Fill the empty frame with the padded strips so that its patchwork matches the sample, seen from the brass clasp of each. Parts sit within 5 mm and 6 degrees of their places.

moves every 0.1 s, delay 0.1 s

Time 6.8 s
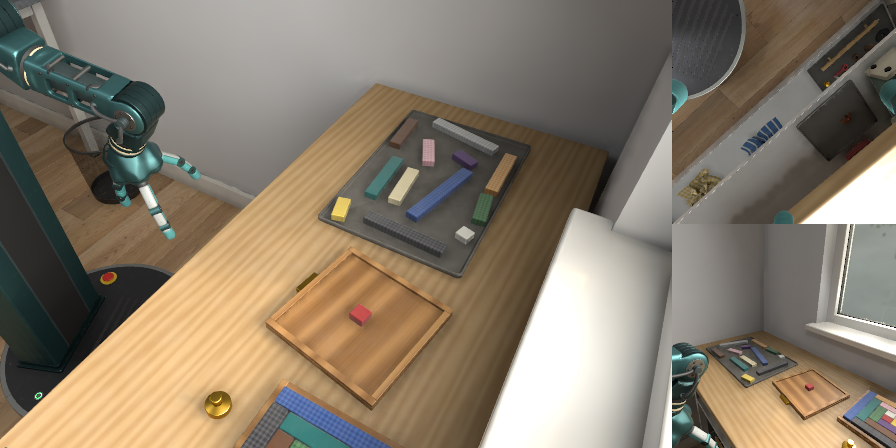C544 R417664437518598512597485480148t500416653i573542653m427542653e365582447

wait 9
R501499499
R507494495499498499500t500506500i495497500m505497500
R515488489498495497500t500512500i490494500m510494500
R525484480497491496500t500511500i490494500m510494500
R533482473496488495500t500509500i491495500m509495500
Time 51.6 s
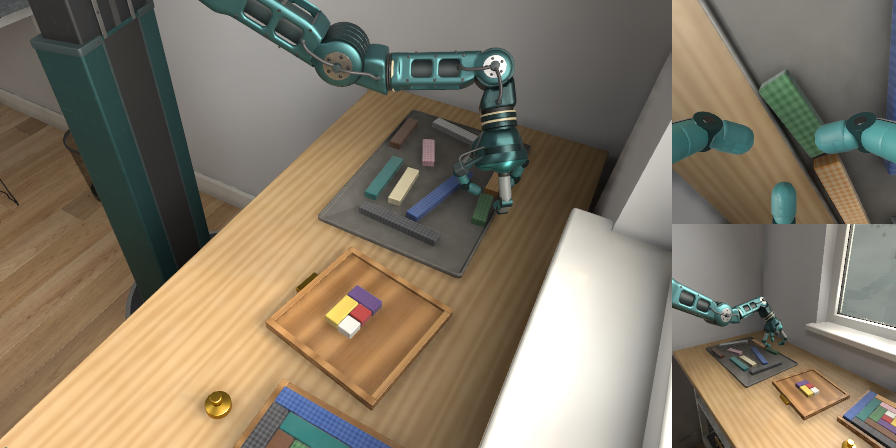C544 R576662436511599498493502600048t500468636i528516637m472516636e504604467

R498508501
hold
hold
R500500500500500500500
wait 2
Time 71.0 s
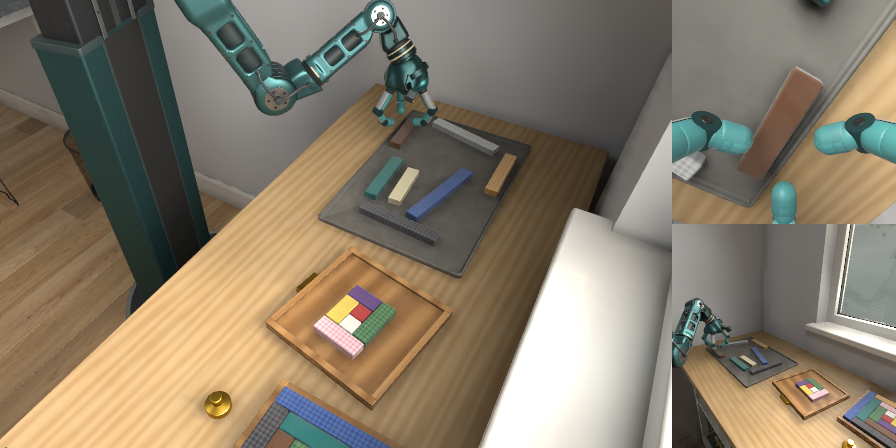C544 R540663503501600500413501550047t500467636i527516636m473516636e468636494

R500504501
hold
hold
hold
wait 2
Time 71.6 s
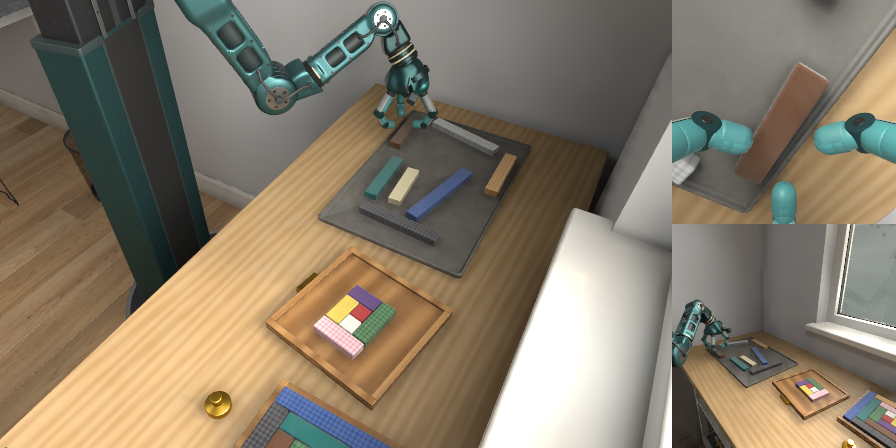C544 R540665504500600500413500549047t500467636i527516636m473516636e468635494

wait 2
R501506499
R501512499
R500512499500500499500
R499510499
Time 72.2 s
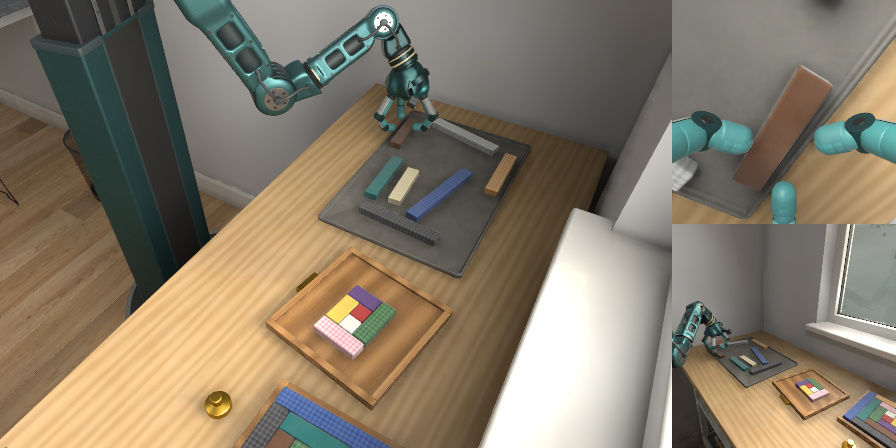C544 R540667504500600500413500549047t500467636i527516636m473516636e468636493

R499506500
R500503500
hold
R500501500
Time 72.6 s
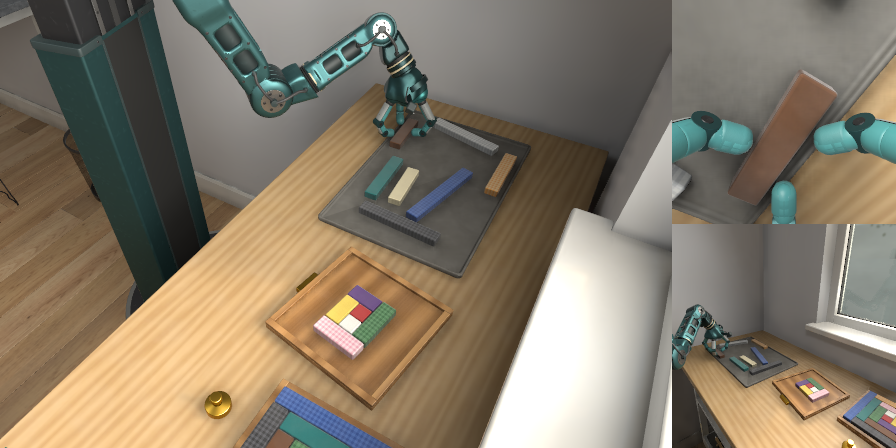C544 R540670504501600500413501549047t500467636i527516636m473516636e466637493

Rt500503500i498499500m502499500
Rt500505500i496498500m504498500
hold
Rt500505500i496498500m504498500
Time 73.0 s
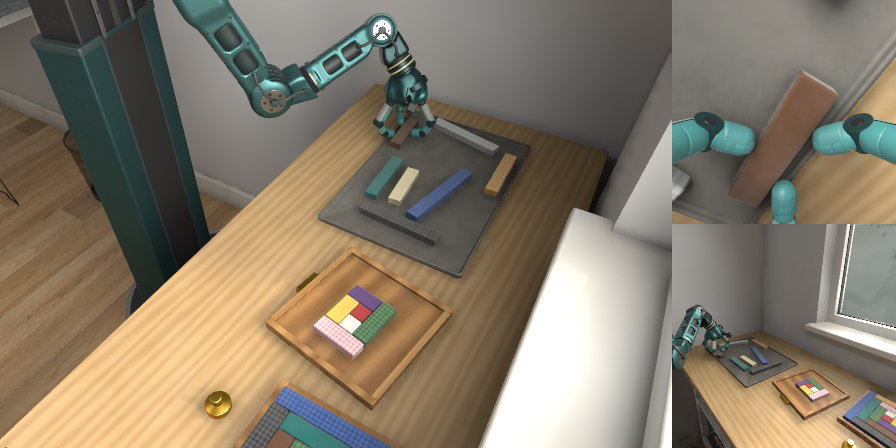C544 R540670504501600500413501549043t500470636i526515636m474515636e466637493

Rt500504500i496498500m504498500
Rt500499500i499500500m501500500
Rt500501499i497498498m503498498
Ri496498497m504498497
Rt500504499i496497498m504497498
hold
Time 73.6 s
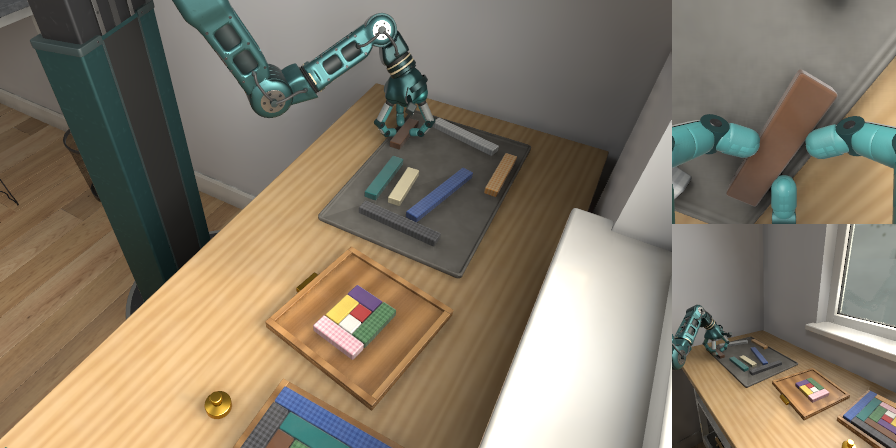C544 R540670504501600500413501549035t500472636i522513635m478512635e466637493

hold
R500495500
R500489499
R499481494501502498500
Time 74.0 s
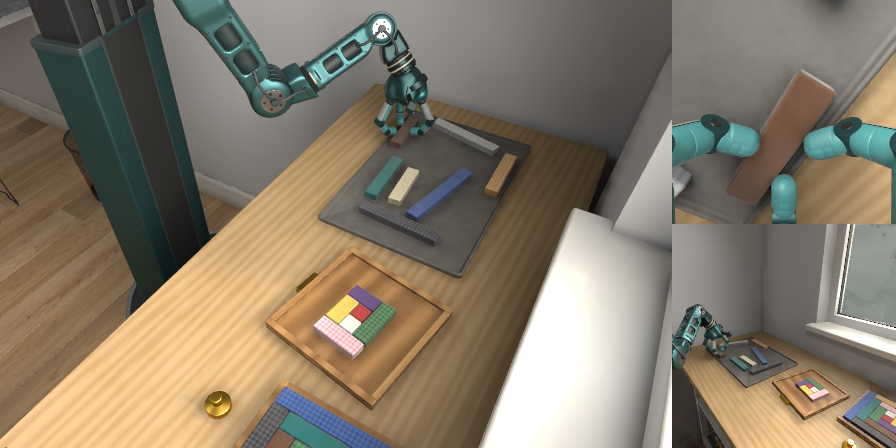C544 R540669504501600500413501549034t500472637i521512636m479512635e466637493

R498475487501506495500
R494475472502512490500
R491480457502518486500
R489486449502522485500
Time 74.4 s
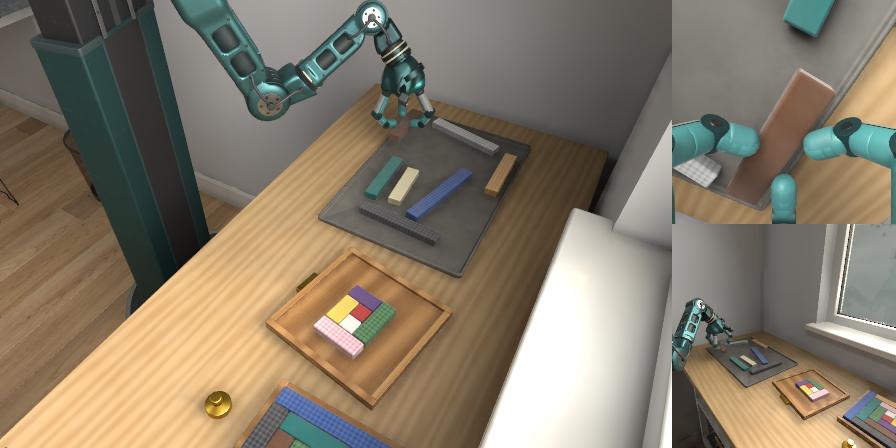C544 R539659495512599501421509560034t500472637i521512635m479512635e465637491

R489489447502524486500
R489491446502524489500
R490493446502524492500
R490495445502524495500
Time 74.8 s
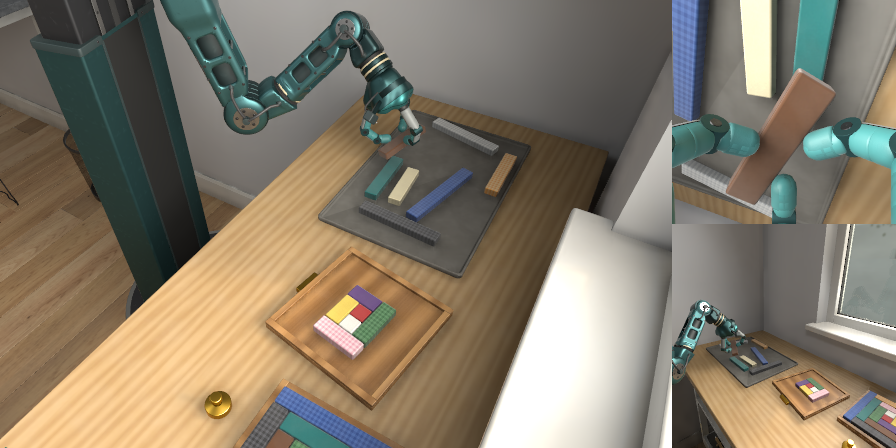C544 R534654472531595497449519584034t500472637i521512635m479512635e455641484

R490496445502524498500
R491497445502524499500
R491498445502525499500
R490499445502525499500
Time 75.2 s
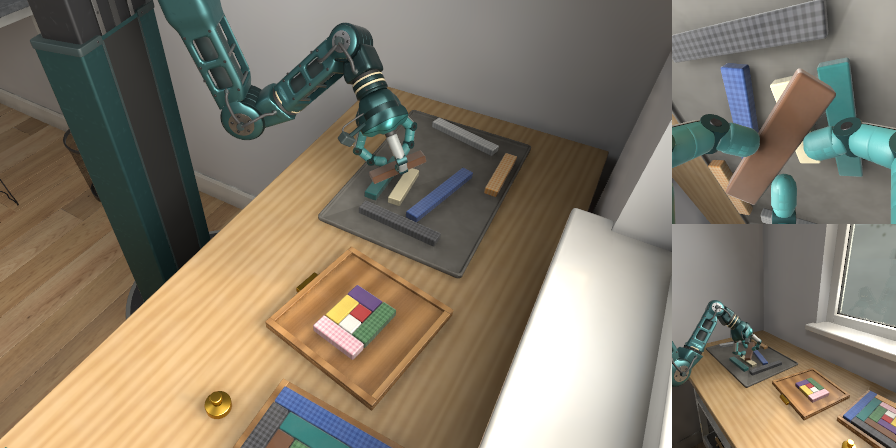C544 R530653448532594490482517597034t500472637i521512635m479512635e455641479

R490500445502524499500
R491501445502524500500
R491502444503525502500
R492503445503525506500
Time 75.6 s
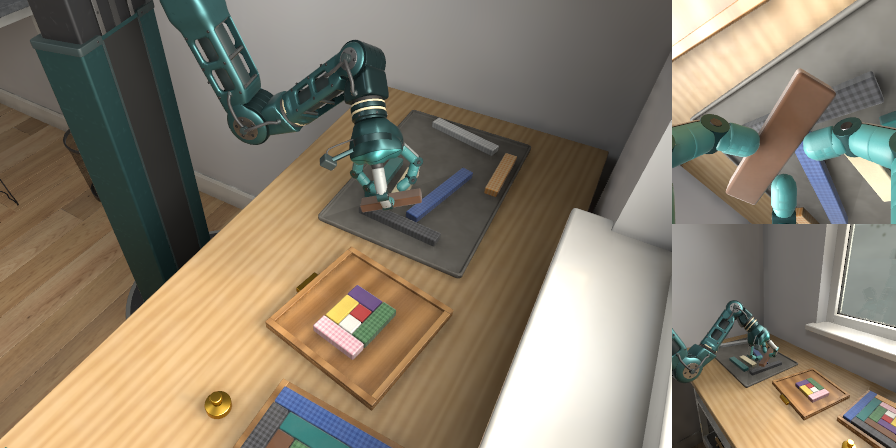C544 R525653424528595483519512597034t500472637i521512635m479512635e461639472

R492505446503524509500
R493508448503524511500
R493510450504524513500
R494512457503520515500
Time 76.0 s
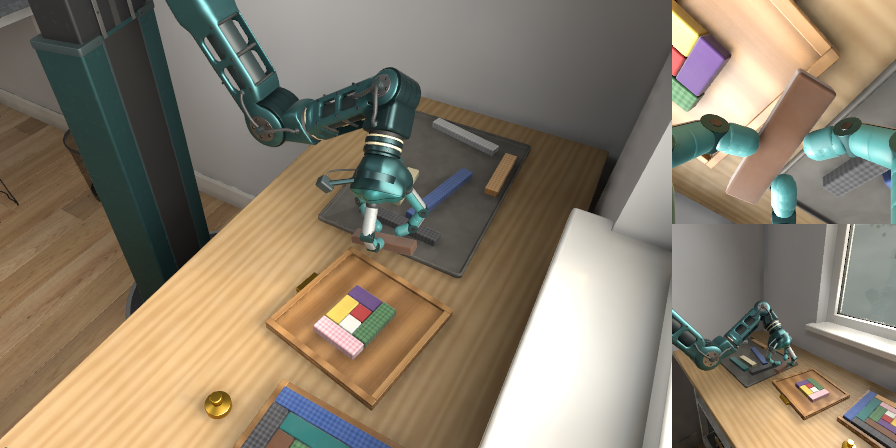C544 R521656401508598482551512585034t500472637i521512635m479512635e473631459

R496514466502516514500
R498514480501510509500
R499512492500504504500
R499508499500501501500
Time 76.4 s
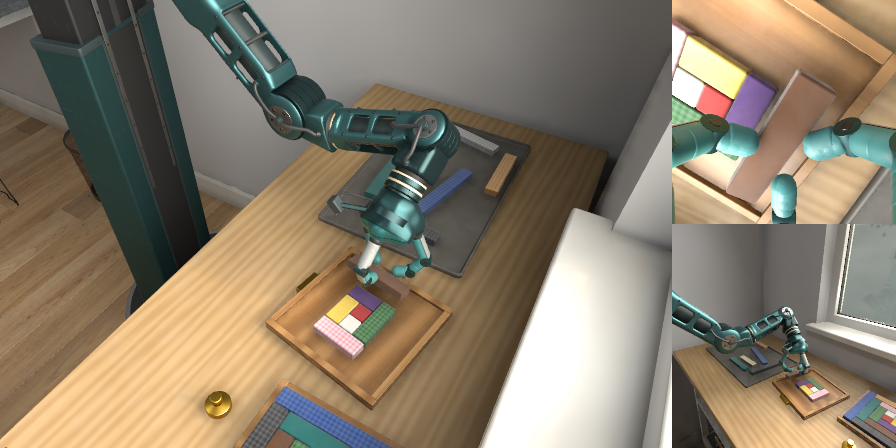C544 R519662388488598486565519574034t500472637i521512635m480512635e483618447

hold
R500500500
hold
R500502500
R500507501500499498500
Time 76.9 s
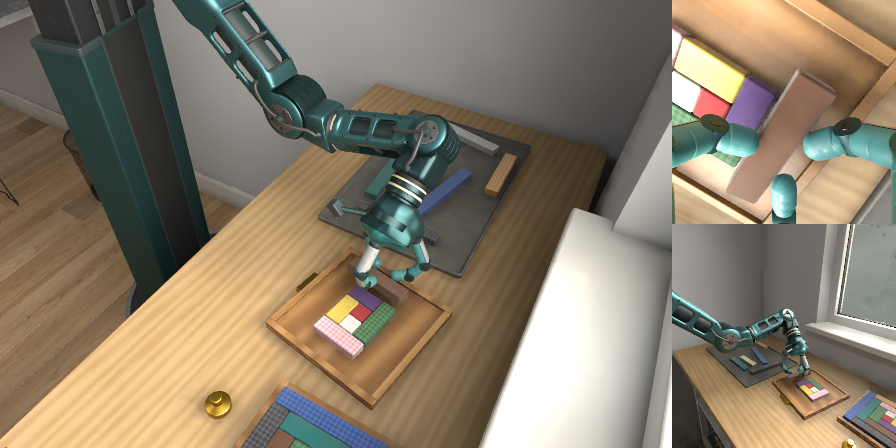C544 R519663388488598486565519574034t500472637i521512635m480512635e484618447

R499512501499499497500
R498512499
R498510498500500499500
R499506499
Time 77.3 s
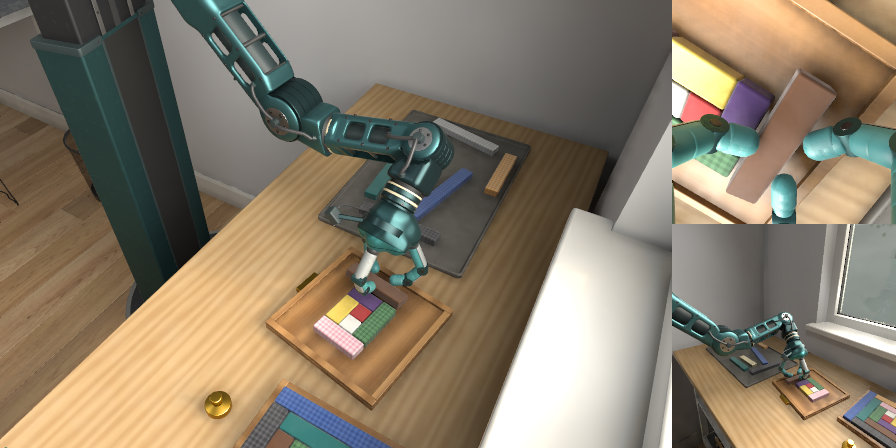C544 R519667388490598485565518574034t500472637i521512635m480512635e482620448

R500503499t500503498i498499499
Rt500501500i499500500m501500500
Rt500499500i501500500m499500500
Rt500499500i502501500m498501500
